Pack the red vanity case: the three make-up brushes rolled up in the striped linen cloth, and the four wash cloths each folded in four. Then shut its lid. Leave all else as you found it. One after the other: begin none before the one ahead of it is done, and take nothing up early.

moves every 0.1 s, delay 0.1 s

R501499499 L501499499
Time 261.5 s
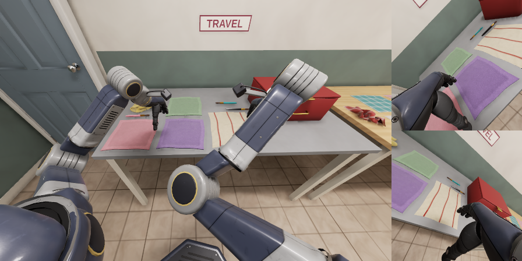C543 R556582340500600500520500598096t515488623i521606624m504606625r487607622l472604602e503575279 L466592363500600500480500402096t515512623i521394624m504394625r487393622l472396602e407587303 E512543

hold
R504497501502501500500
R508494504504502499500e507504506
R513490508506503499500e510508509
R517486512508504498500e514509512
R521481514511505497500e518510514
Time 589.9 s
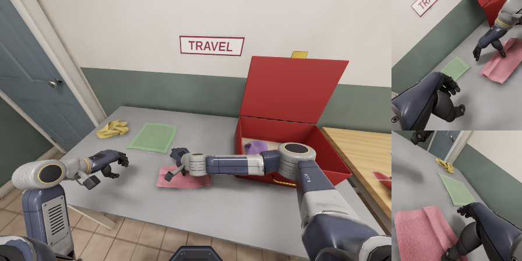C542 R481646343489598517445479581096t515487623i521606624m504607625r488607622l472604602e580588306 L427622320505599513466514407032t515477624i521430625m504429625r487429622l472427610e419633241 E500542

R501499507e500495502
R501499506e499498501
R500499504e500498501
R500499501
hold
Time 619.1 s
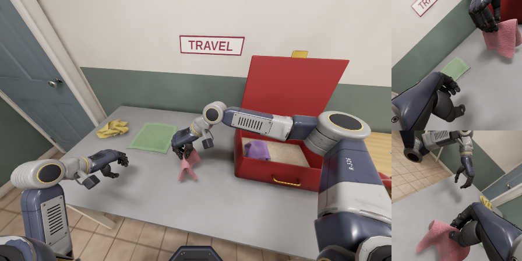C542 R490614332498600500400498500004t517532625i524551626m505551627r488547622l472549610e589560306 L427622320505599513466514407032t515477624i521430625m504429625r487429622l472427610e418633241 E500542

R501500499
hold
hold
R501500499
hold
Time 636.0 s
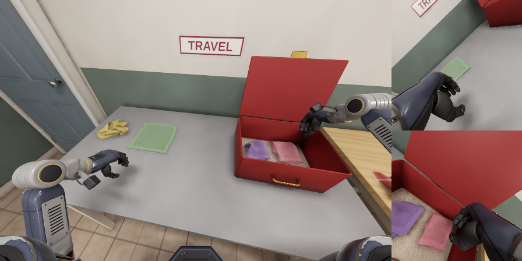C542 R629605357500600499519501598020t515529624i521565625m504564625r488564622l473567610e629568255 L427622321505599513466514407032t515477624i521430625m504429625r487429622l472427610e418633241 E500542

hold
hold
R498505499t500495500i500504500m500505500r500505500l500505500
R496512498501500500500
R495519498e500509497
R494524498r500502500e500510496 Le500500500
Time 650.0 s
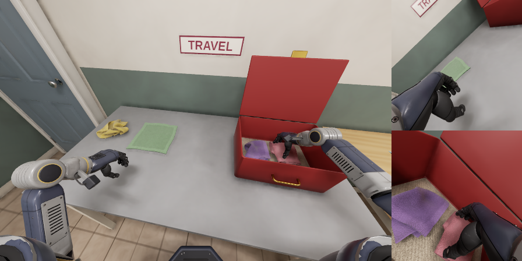C542 R616638361500600502500498600084t515494624i520597627m504589624r488594622l473597606e626587256 L427622321505599513466514407032t515477624i521430625m504429625r487429622l472427610e418633241 E500542

Rt500493499i495508497m502454455r502446459l507443482
Rm502473459r502462448l506451458
Rm501492480r502485461l503475455
Rm500498493l501496472
Ri500504499m500500496l500501488
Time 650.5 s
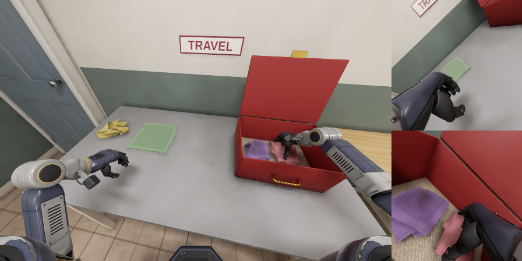C542 R616638361500600502500498600070t515488623i515602625m506543578r490540568l479538565e626587256 L427622321505599513466514407032t515477624i521430625m504429625r487429622l472427610e418633241 E500542

hold
hold
Rl500500499
R499500498500499500500t500512502i500493502
R498501498500498500500t500517502i500484502
R497502498500496500500t500515501i500484501
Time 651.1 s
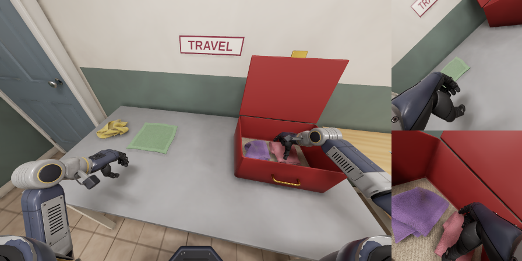C542 R616638361500600502500498600069t515490623i515605624m506544574r491540567l479539560e626587256 L427622321505599513466514407032t515477624i521430625m504429625r487429622l472427610e418633241 E500542

R497503497501495500500t500501500i500496500r500501499
R497504497501495500500t500509500i500491500m500500498r500501498l500500498
R497504497500494500500t500501500i500498500m500500499r500500499l500500499
R498504497500495500500t500514500i500486500m500500498r500500499l500500499
R498505498500497500500t500498499i500502499m500500501r500500501l500500501
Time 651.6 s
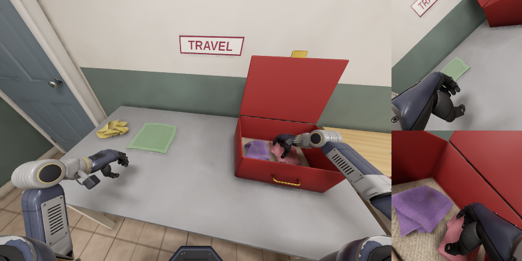C542 R615640360499600503489497599043t515507625i515586626m506544573r491540565l479539559e625590255 L427622321505599513466514407032t515477624i521430625m504429625r487429622l472427610e418633241 E500542

R499505498t500505500i500495500r499500500l501500500
R499505498t500495500i500506500r499500501l500500501
R500506498t500497500
R500506498
R500505498
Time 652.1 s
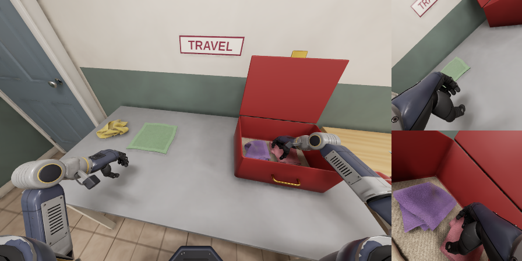C542 R614644359499600503488497599043t515507625i515587626m506544574r490540566l478539560e625592254 L427622321505599513466514407032t515477624i521430625m504429625r487429622l472427610e418633241 E500542

R500503499
R499502499
R499500499
hold
hold
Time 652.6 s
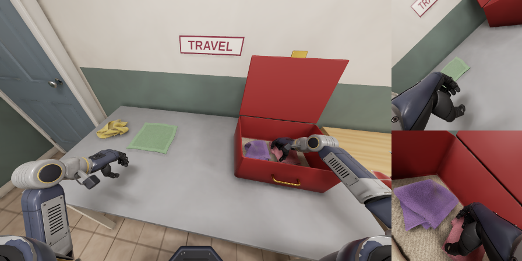C542 R614645359500600503488497599045t515506625i515588626m506544574r490540566l478539560e624593254 L427622321505599513466514407032t515477624i521430625m504429625r487429622l472427610e418633241 E500542

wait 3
R500500500
R500501500
R499502499
R499502499
R499502499
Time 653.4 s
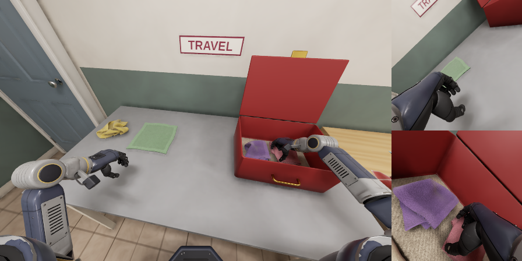C542 R614646359500600503488497599045t515506625i515588626m506544574r490540566l478539560e624593254 L427622321505599513466514407032t515477624i521430625m504429625r487429622l472427610e418633241 E500542

R499502499t500502500i500498500
R500502499t500508500i500493500m500500498r500500498l501501498
Rt500513500i500488500m500500497r500500497
Rt500510500m500500497l501501497
Rt500507499i500493499m500500497r500500497l501500497
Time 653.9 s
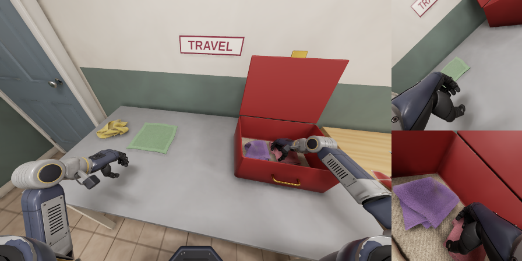C542 R614647359499600503488497599030t516516625i515577626m506544572r490540564l479540558e624594254 L427622321505599513466514407032t515477624i521430625m504429625r487429622l472427610e418633241 E500542

Rt500505499i500495499m500500497r500500497
Rm500500497l500500498
Rm500500497r500501498l500501498
Rt500503500i500497500m500500499r500501499l500501500
Rt500511498i501489498r500501500
R499500499t501521495i502479495r500501499l501500500
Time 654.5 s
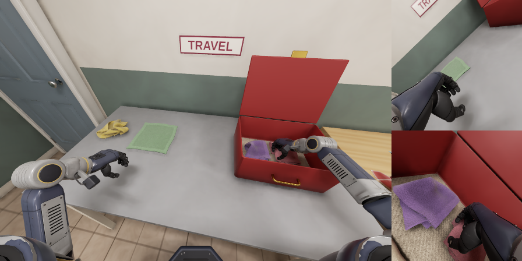C542 R614647359500600503488497599021t516522624i515572625m506544567r490541560l479541555e624594254 L427622321505599513466514407032t515477624i521430625m504429625r487429622l472427610e418633241 E500542

R499501499t502526492i503475492m500501498r500501498l500500498
R499502499t502521493i503480493m500500497
R500502499t501514496r500501497l500500498
Rt501512497i502489497m500501497l500501498
R500501499t500509498i501492498r500501498
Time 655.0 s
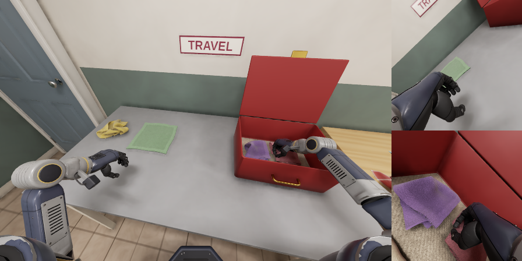C542 R614648359499600503488497599000t517539621i517555622m506544565r490542558l478541553e624594254 L427622321505599513466514407032t515477624i521430625m504429625r487429622l472427610e418633241 E500542

R499501500t500505499i500495499r500501498
R499501500t500502500i500497500l500500499
Rt499500501i499499501
Rt499499501i499500501
R500500499t499499501i499501501m500499502r500499502l501500501
Rt500498501m500499503r500499503l501499502
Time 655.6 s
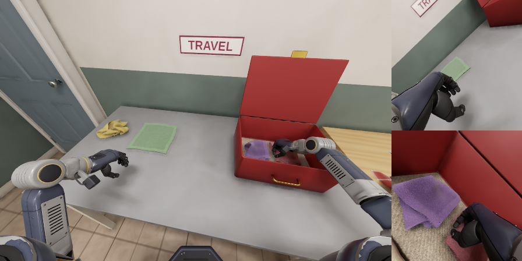C542 R614649359500600503488497599000t516538623i516556624m506545563r490543556l478541551e623595255 L427622321505599513466514407032t515477624i521430625m504429625r487429622l472427610e418633241 E500542

R500501499m500499504r500499504l501499503
Ri500501500m500500504r500499504l501499503
Rt500498501m500500504l500499503
Rm500500504r500499503l500499503
R500501499t500497501i500501501
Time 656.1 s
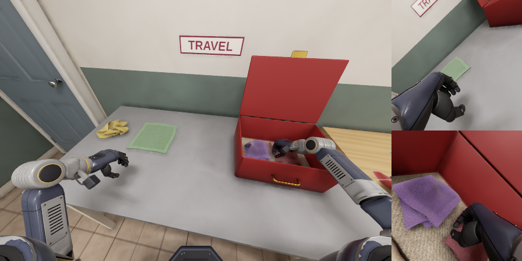C542 R614649359500600503488497599000t516538623i516558624m506544568r490541561l479540555e623595255 L427622321505599513466514407032t515477624i521430625m504429625r487429622l472427610e418633241 E500542

Rm500500502r500499502l501500502
Rm500500502
Rr500500501
R499502499r500500501l500500501
Rm500500501
hold
R500501498t500498501
hold
hold
Rr500500501
hold
Rt500498500
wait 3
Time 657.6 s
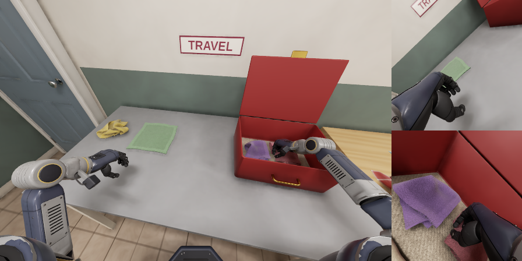C542 R615649359500600503488497599000t516537623i516558625m506544573r490540565l479539558e623595255 L427622321505599513466514407032t515477624i521430625m504429625r487429622l472427610e418633241 E500542

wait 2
R500496499t500497501
R499492499t499491502i499508501m500500501l500500501
R499487499t500484501i499515500r500500501
R500482499t500483500i499517500m500500502
R501480499500502500500m500500501
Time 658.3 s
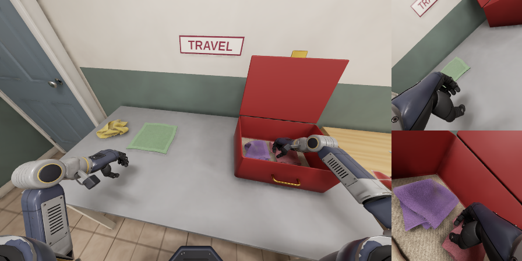C542 R614645359500600503488497599014t515526625i515568626m506544573r490540565l479539559e624593254 L427622321505599513466514407032t515477624i521430625m504429625r487429622l472427610e418633241 E500542

R501481499499503500500t500493500
R502482500499504500500i500502500
R503482501499505500500e504486503
R504481501499505499500
R504482500499505499500
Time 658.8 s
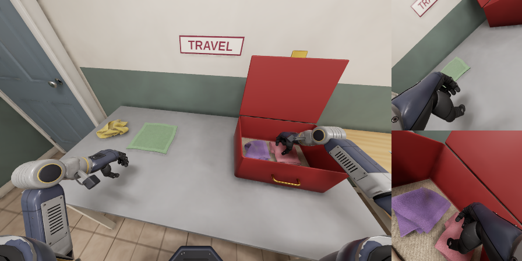C542 R616634359500600501496499600029t515516625i515576626m506544574r490540566l479539559e626586255 L427622321505599513466514407032t515477624i521430625m504429625r487429622l472427610e418633241 E500542

R504486500499504500500
R503491500500503500500
R501495500
hold
R500499499
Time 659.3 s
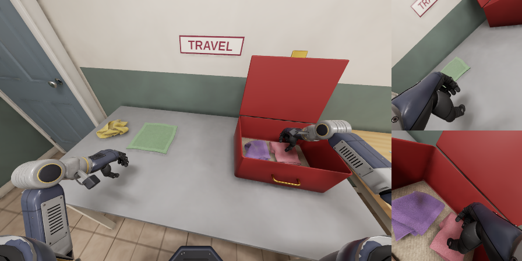C542 R618630360501600500500500600029t515516625i515577626m506544574r490540566l479539559e627584256 L427622321505599513466514407032t515477624i521430625m504429625r487429622l472427610e418633241 E500542

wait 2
Rt500497500i500505501m500500504r500500501
Rt500489501i502514501m499501520r500498512l501498506
Rt500479500i504520500m498522542r498512541l501500526
Rt500475498i506523497m498555545r496539554l497523546
Rt500481497m499554530r496565542l492558540
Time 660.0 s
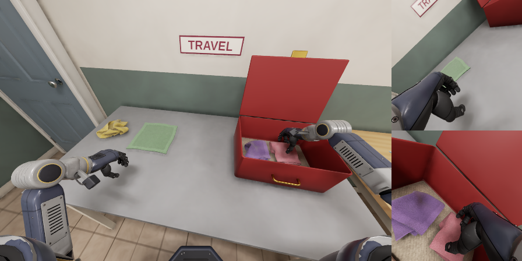C542 R618630360500600500500500600066t515498625i519596626m504562616r489549605l480539586e627584256 L427622321505599513466514407032t515477624i521430625m504429625r487429622l472427610e418633241 E500542

Rt500490498m500538510r499550518l492563518
Ri501504500m500519500r501528501l496540498
Rr501513498l500516493
Rl500507496
Rt500508502i500493502m500496500r500499499l500491504
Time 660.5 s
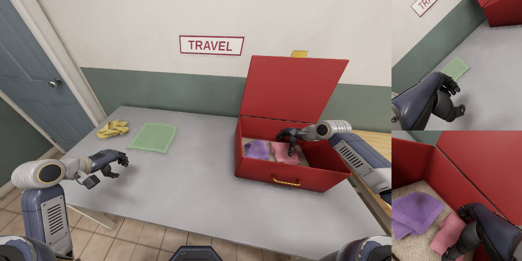C542 R618630360500600500500500600096t515488623i522606624m504606625r488605622l472602603e627584256 L427622321505599513466514407032t515477624i521430625m504429625r487429622l472427610e418633241 E500542

R500499498500504500500t500516501i499484501m500488500r500489499l500484506
R501499497500508500500t500515501m500488500l500494503
R503499496500513500500t500511500i500489500m500488500r500489500l501497502
R504500495500516500500t500510500i500489500m500488500r500487500l501492501
R504501494500517500500t500511500i500489500m500488500r500487500l501490502e501496499
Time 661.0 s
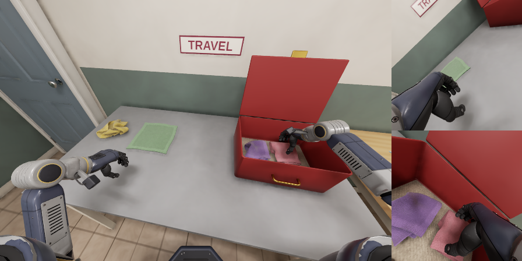C542 R619630359500600500519500598068t515506625i521588626m504589625r488590622l472590609e627583255 L427622321505599513466514407032t515477624i521430625m504429625r487429622l472427610e418633241 E500542

R503501494501518500500t500504500i500496500m500494500r500494500e501496500
R504501495501518500500t500503500i500497500m500495500r500495500l500498500
R504502495500517500500m500499500
R503503495500517500500t500510499i500493500m500498500
R503503495500518500500t500499500i500499500
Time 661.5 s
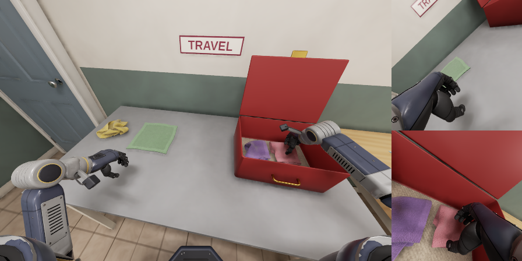C542 R621631356500600501550499586052t515514625i521579626m504581625r488580621l473582610e627583255 L427622321505599513466514407032t515477624i521430625m504429625r487429622l472427610e418633241 E500542

R503503495500518500500t500510499i500494500m500495500
R503503496500517499500t500497500i500502500m500498500e498499509
R504503495500517499500t500499500
R504503495500518500500
R504504495500518500500
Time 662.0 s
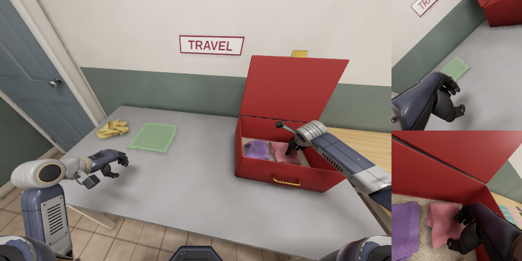C542 R624633354501600501577499564049t515515624i521579626m504579625r488580621l473582610e626584260 L427622321505599513466514407032t515477624i521430625m504429625r487429622l472427610e418633241 E500542

R505505495500517500500
R505505495500517500500
R505506495500517499500e495501512
R504507495500517499500e495500512
R504508496500518499500
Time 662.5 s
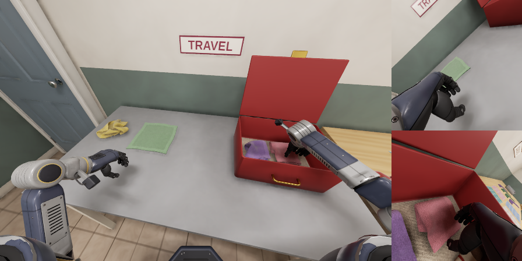C542 R627637351502600501593498535049t515515624i521579626m504579625r488580621l473582610e623586265 L427622321505599513466514407032t515477624i521430625m504429625r487429622l472427610e418633241 E500542

R502509497500517500500
R501510498500515500500
R500512498500512500500
R499514498500509500500
R499512498500506500500
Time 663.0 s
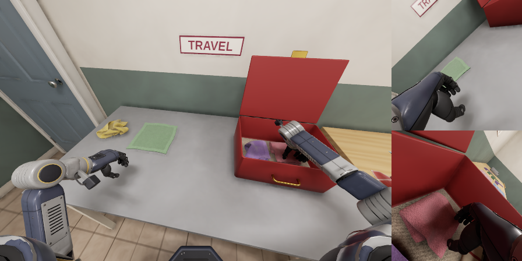C542 R627644350502600500600498510049t515515624i521579626m504579625r488580621l473582610e619590271 L427622321505599513466514407032t515477624i521430625m504429625r487429622l472427610e418633241 E500542

R500509499500504500500
hold
R499501499
hold
hold
R500499499
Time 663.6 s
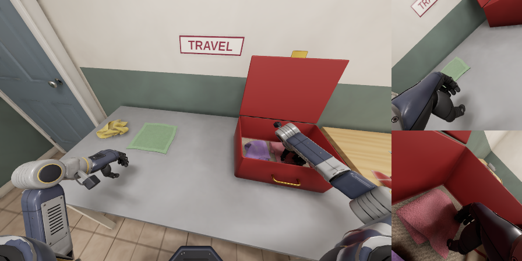C542 R627647350502600500600498506049t515515624i521579626m504579625r488580621l473582610e618592272 L427622321505599513466514407032t515477624i521430625m504429625r487429622l472427610e418633241 E500542

hold
hold
R501498500
hold
R500499499
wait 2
R499500499
R499501499
R500503499
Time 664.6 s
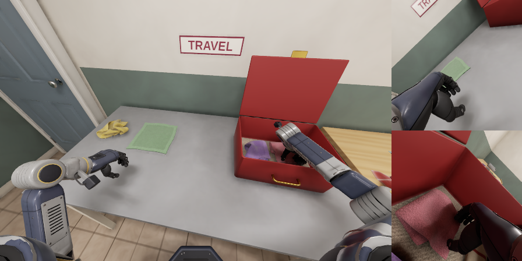C542 R627647350502600500600498506049t515515624i521579626m504579625r488580621l473582610e618592272 L427622321505599513466514407032t515477624i521430625m504429625r487429622l472427610e418633241 E500542

R500503499
R500502499
hold
hold
Rt500503500i500497500m500497500r500497500l500498500
Rt500505500i500495500m500495500r500495500l500497500
